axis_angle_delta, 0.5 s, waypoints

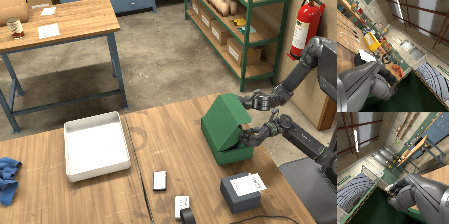R 612 -118 952, 94 33 6, 33 -94 1, 2, tips 13 36 102, 20 50 107, 3 51 107, -11 49 102, -23 49 92. L 599 84 943, 92 -39 7, -39 -92 0, 2, tips 10 -34 103, 19 -48 107, 5 -49 106, -10 -45 102, -23 -48 91. Base. Camera 1092 974 1915, -16 -75 -64, -96 27 -6

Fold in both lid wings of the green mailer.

right position: -1.3 -0.6 -1.8; rotation: -0.29 0.94 0.17 3.7; gripper: 0.0; thumb: 0.1 0.7 -0.3; index: -0.3 -1.2 -0.4; middle: 0.0 -0.6 -0.3; ring: 0.0 -0.1 -0.1; little: 0.0 0.0 0.0
left position: -0.8 1.2 -1.7; rotation: 0.41 0.87 -0.29 4.2; gripper: 0.0; thumb: 0.7 -2.4 -1.2; index: -0.2 2.1 -0.9; middle: -0.1 1.0 -0.4; ring: 0.0 0.3 -0.1; little: 0.0 0.0 0.0
base: 0.0 0.0 0.0
